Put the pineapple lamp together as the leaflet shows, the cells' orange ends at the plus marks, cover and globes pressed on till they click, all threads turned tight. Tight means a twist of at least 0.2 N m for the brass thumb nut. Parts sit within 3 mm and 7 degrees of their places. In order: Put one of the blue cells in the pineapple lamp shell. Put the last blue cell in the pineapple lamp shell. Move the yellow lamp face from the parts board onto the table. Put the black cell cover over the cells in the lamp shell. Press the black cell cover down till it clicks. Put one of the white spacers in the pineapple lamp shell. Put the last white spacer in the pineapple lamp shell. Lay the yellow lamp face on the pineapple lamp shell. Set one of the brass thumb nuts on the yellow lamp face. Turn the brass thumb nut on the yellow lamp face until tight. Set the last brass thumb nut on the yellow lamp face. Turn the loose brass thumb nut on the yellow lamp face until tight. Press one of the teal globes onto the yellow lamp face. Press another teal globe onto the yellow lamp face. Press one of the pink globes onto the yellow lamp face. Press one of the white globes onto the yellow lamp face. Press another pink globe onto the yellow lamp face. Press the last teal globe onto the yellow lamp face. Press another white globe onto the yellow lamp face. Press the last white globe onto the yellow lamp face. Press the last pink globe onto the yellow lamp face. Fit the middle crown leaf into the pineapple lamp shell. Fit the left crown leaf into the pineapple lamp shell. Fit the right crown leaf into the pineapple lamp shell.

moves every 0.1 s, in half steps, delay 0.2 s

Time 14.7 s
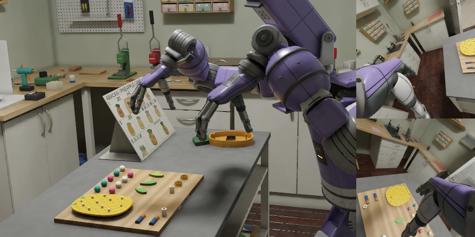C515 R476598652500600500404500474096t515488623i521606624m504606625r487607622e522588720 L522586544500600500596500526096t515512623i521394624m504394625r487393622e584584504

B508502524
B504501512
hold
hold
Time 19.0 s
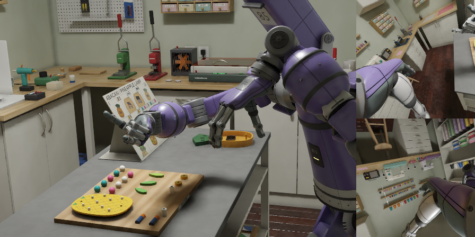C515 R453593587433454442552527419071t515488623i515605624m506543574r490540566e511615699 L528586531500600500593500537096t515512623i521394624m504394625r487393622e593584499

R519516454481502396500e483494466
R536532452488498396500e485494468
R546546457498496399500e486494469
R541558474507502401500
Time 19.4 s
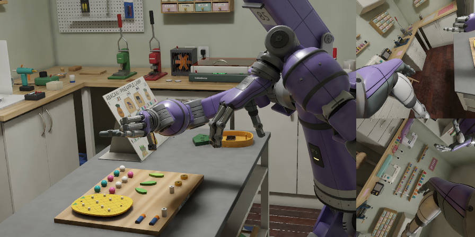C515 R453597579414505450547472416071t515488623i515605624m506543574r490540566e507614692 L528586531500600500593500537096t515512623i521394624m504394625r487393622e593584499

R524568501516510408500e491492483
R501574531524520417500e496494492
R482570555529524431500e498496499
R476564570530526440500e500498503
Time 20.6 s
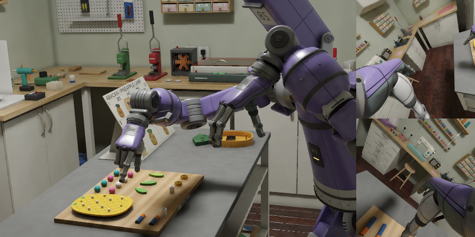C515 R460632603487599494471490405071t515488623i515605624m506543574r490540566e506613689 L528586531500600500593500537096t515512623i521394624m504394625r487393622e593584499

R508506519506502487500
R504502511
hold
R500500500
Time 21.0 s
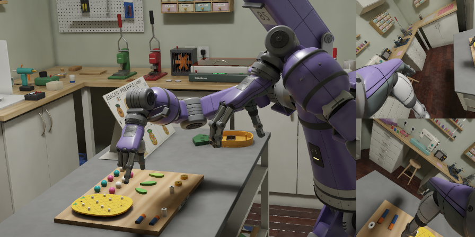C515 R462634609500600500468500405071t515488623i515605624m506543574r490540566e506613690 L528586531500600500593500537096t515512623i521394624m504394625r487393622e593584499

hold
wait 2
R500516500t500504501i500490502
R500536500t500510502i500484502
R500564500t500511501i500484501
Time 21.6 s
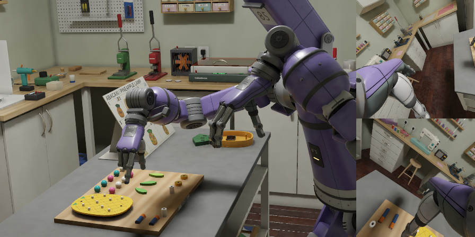C515 R462634609500600500468500405071t515488623i515605624m506543574r490540566e506613690 L528586531500600500593500537096t515512623i521394624m504394625r487393622e593584499

R500584500t500513500i500490500
R500592500t500510500i500496500
R500588500t500503500i500495500
R500568500500500500500t500513500i501484499m500500498r500500498
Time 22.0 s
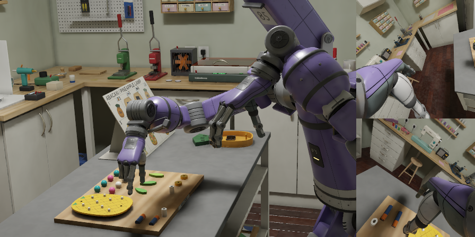C515 R462646609500600500468500405049t515501625i515587625m506543574r490540566e508618691 L528586531500600500593500537096t515512623i521394624m504394625r487393622e593584499

R500548500t500503500i500501500m501500500r501500500
R500524500i500506500m500500501r500500501
Rm500500501r500500501
hold
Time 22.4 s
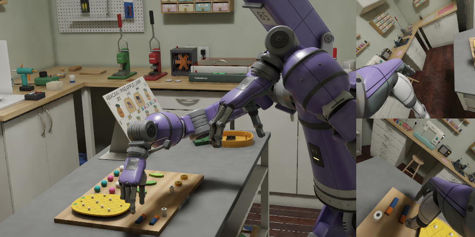C515 R462659609500600500468500405034t515511625i515576625m506543573r490540565e512623691 L528586531500600500593500537096t515512623i521394624m504394625r487393622e593584499

R500500500
R502502501
R506514502
R508526503
R506534502
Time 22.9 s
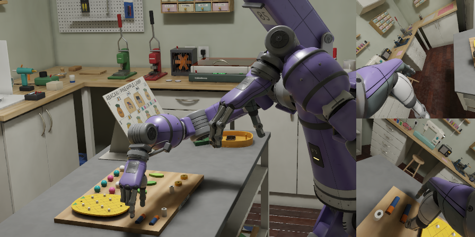C515 R462662609500600500468500405041t515508625i515586625m506543574r490540566e512624691 L528586531500600500593500537096t515512623i521394624m504394625r487393622e593584499

R502530501
R503522500
hold
R500502500
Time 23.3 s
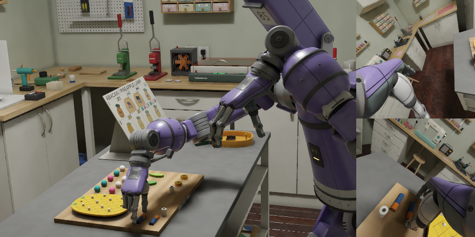C515 R464667609500600500468500405041t515508625i515586625m506543574r490540566e514626691 L528586531500600500593500537096t515512623i521394624m504394625r487393622e593584499

hold
Rt500503500i500497500
Rt500505500i500495500
hold
Ri500495500
Rt500504500i500495500
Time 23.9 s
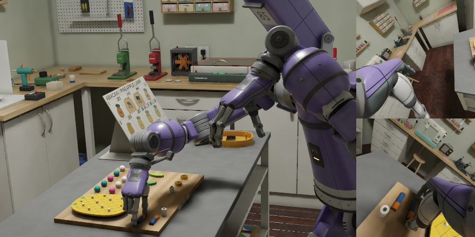C515 R464668609500600500468500405039t515509625i515584625m506543574r490540566e514626691 L528586531500600500593500537096t515512623i521394624m504394625r487393622e593584499

Ri500495500
Ri500495500
Rt500504500i500495500
Ri500495500
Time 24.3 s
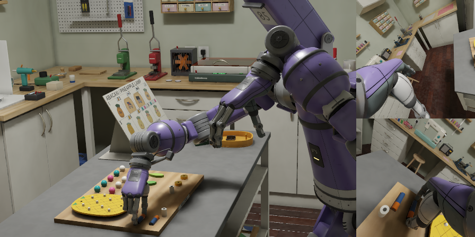C515 R464668609500600500468500405034t515512625i515579625m506543574r490540566e514626691 L528586531500600500593500537096t515512623i521394624m504394625r487393622e593584499

Rt500499500i500495500
Ri500494500
Rt500502500i500498500
Rt501508499i501495499m500500499r500500499
Rt501512499i501492498m500500497r500500497
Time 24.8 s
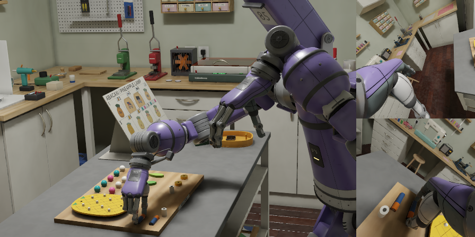C515 R464668609500600499468499405032t515512625i515574626m506543574r490540566e514626691 L528586531500600500593500537096t515512623i521394624m504394625r487393622e593584499

Rt501510499
Rt500510499i501490499m500500497r500500497
Rm500500497r500500497
Ri501491499m500500497r500500497
hold
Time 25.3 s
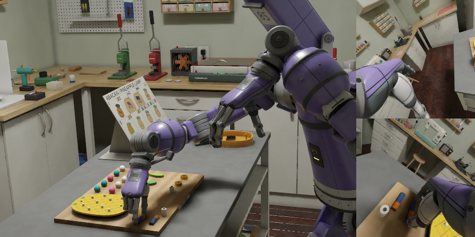C515 R464668609500600500468500405029t515514624i515574625m506543571r490540563e514626691 L528586531500600500593500537096t515512623i521394624m504394625r487393622e593584499

Rm500500497r500501497
Re507518491
Rm500500497r500501497e517536478
Re524546470
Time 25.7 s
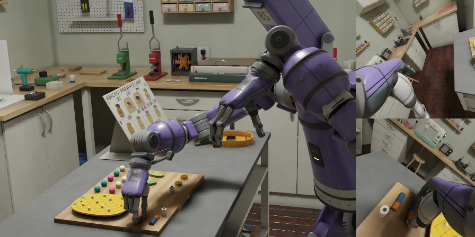C515 R464668609500600500468500405029t515514624i515574626m506543567r490541559e514626691 L528586531500600500593500537096t515512623i521394624m504394625r487393622e593584499

Rm500501498r500501498e524544466
Re524542463
Re525540459
Re518530468
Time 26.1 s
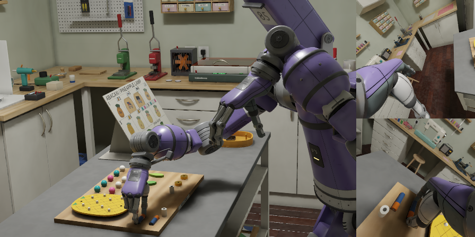C515 R464668609500600499468499405030t515514624i515574626m506544564r490542556e518634686 L528586531500600500593500537096t515512623i521394624m504394625r487393622e593584499

hold
hold
hold
hold
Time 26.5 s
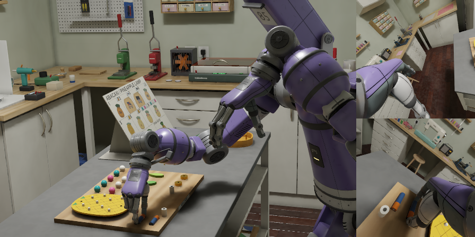C515 R464668609500600500468499405030t515514624i515574626m506544564r490542556e521640680 L528586531500600500593500537096t515512623i521394624m504394625r487393622e593584499

R500480500
R500456503501502498500
R500426510500506500500
R501414524502510501500
R504424559500522503500
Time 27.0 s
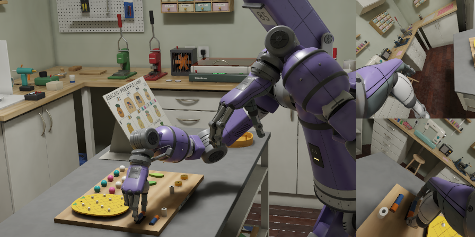C515 R464664609500600500468500405030t515514624i515574626m506544564r490542556e520639680 L528586531500600500593500537096t515512623i521394624m504394625r487393622e593584499

R507444597502536504500
R511470625503546502500
R510484635503552502500e557500593
R512496637503554502500e565500589
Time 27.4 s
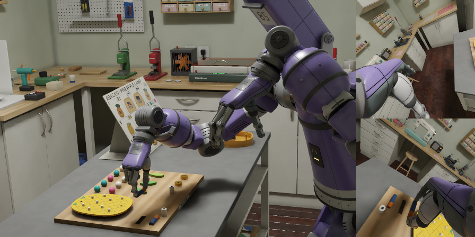C515 R464650621498600501454500411030t515514624i515574626m506544564r490542556e520636689 L528586531500600500593500537096t515512623i521394624m504394625r487393622e593584499

R512500637505554504500e570496583
R511502638506554502500e570494576
R510500643506554502500e570492566
R510502645506556502500e570496553
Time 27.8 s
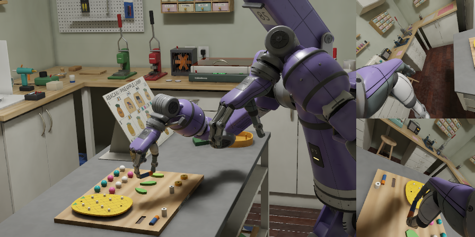C515 R467647649496600504424500435030t515514624i515574626m506544564r490542556e533635708 L528586531500600500593500537096t515512623i521394624m504394625r487393622e593584499

R510502643507556501500e566498539
R515502639507556501500e560502527
R521502641508556499500e558506520
R531504642508558499500
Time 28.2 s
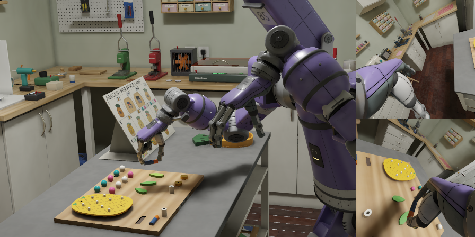C515 R469647678497600508405500468030t515514624i515574626m506544564r490542556e547635719 L528585531500600500593500537096t515512623i521394624m504394625r487393622e593584499

R536502638508558499500t502509499m500501499r500501500
R544502634508558499500
R551502629508558499500
R562504628508560496500
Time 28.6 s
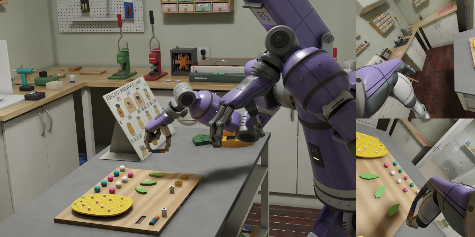C515 R475647706501599513400500508030t515514624i515574626m506545563r490542556e559636722 L528586531500600500593500537096t515512623i521394624m504394625r487393622e593584499

R570504624507558495500
R578502620507558495500
R584504617507558495500
R590504609507556495500t500509499
